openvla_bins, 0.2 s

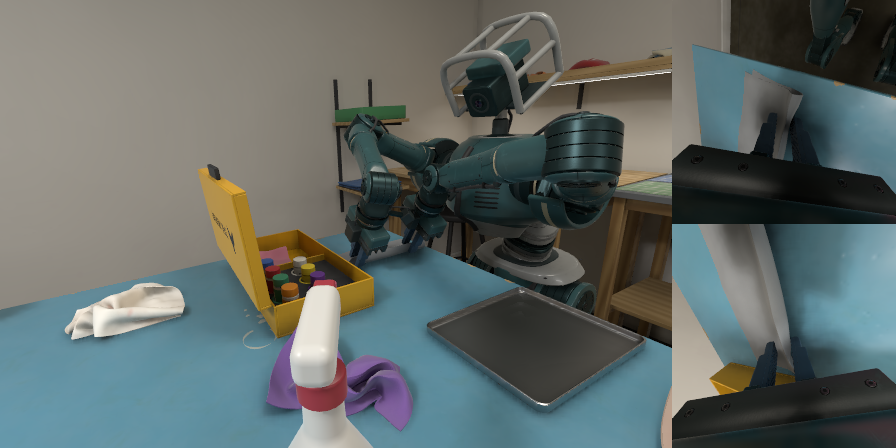R 50 78 823, -17 71 68, 41 68 -61, 20. L 188 51 887, -17 71 68, 41 68 -60, 20. Base. Camera 338, -6 -96 -29

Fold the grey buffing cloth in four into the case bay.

128 128 128 128 128 128 47 128 128 128 128 128 128 47 128 128 128
